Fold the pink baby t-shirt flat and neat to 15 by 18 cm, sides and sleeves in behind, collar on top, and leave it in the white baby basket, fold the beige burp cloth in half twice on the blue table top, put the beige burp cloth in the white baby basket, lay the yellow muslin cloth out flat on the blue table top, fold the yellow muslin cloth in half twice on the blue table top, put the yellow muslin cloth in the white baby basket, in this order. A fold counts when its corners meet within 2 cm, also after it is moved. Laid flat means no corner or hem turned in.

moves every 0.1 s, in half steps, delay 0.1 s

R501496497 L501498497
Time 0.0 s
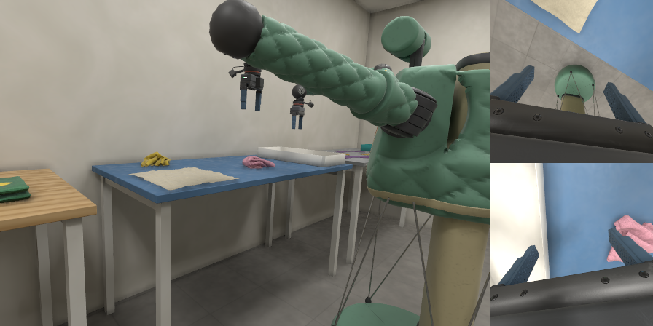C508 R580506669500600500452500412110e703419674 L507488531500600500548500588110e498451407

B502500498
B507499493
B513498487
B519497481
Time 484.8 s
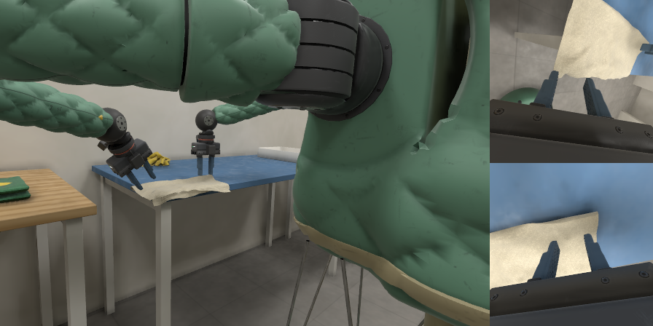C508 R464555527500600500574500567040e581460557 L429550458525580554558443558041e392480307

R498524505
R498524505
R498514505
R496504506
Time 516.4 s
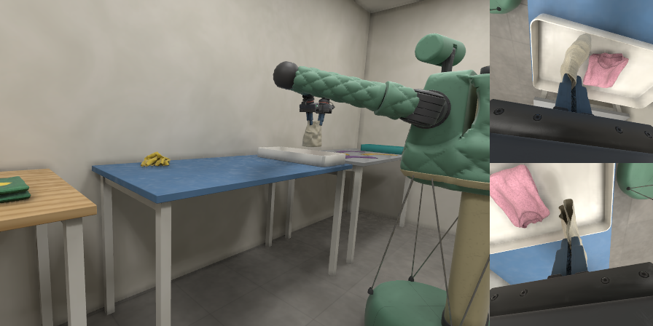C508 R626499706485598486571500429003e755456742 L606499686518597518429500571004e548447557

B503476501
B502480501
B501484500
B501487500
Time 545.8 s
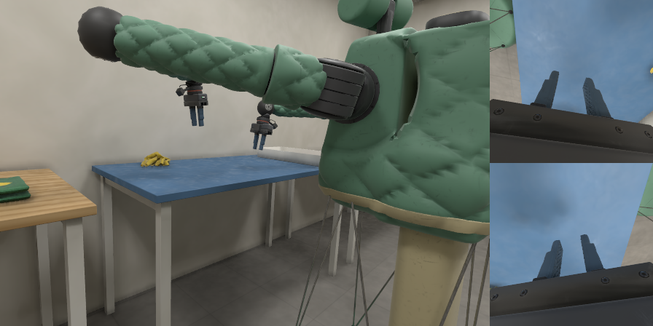C508 R514534600485598486575502434030e646477635 L447507543510599510429500571040e417453413

B504559501
B503557501
B502553500
B502550500
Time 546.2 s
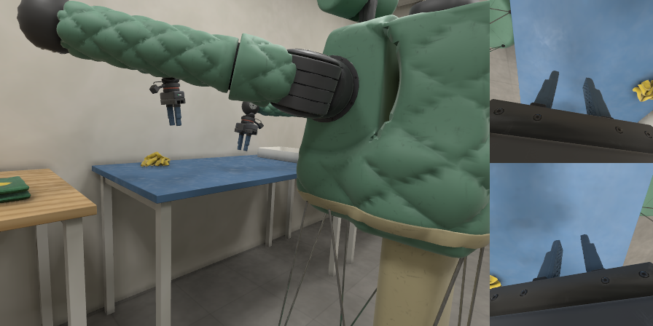C508 R493534581485598486575501434030e627477618 L426507524510599510429500571040e398453396

B503546500
B503545501
B502540501
B502537500
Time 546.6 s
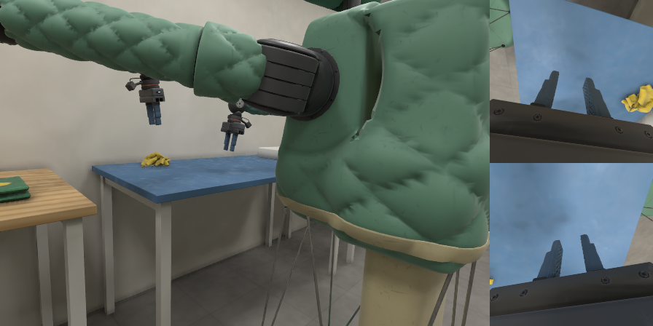C508 R480534570485598485575501434030e612477605 L413507513510599510429500570040e384453383

B502533500
B501530500
B501525500
B501521500
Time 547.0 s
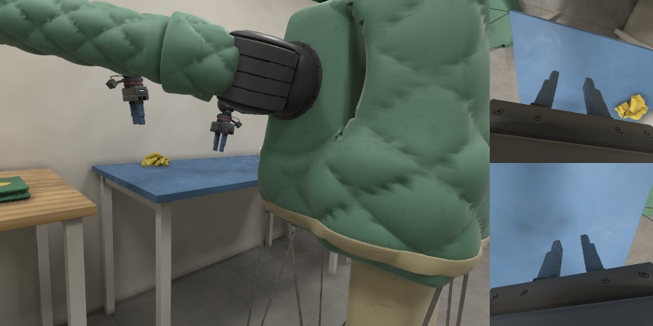C508 R470534561485598486575502434030e602477597 L403507503510599510429500570040e374453374

B501517500
B501512500
B501508500
B500505500
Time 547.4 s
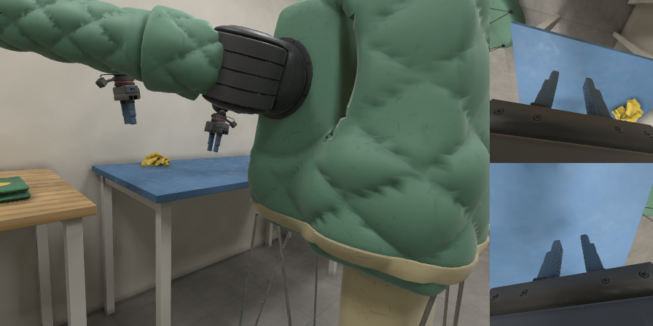C508 R466534557485598485575502434030e598477593 L399507500510599510429500570040e369453370

hold
hold
hold
hold
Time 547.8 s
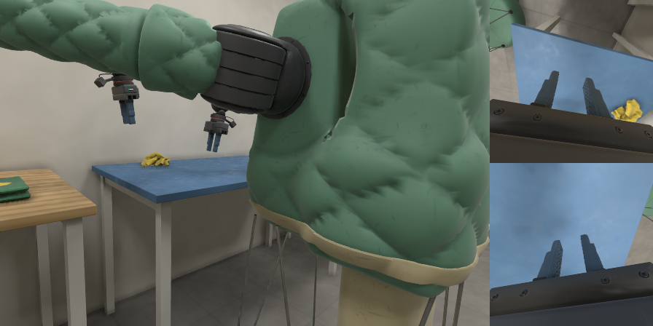C508 R466534557485598485575502434030e598477592 L399506499510599510429500570040e369453370

hold
hold
L502498499
L501498511500496500500
L500500529503490501500
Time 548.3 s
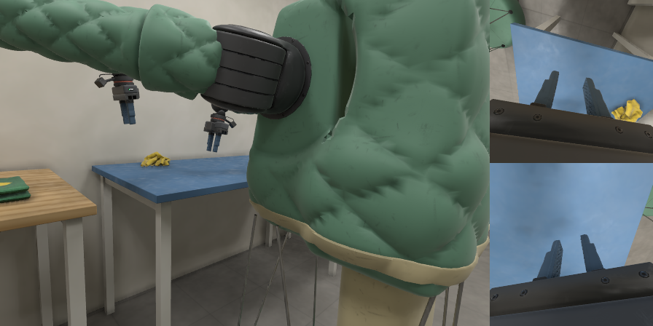C508 R466534557485598485575502434030e598477592 L398507501510599510428500570040e369453371

L499504554505482502500
L497506572505474502497
L497506586505470502500
L498508594507468501500e509498589
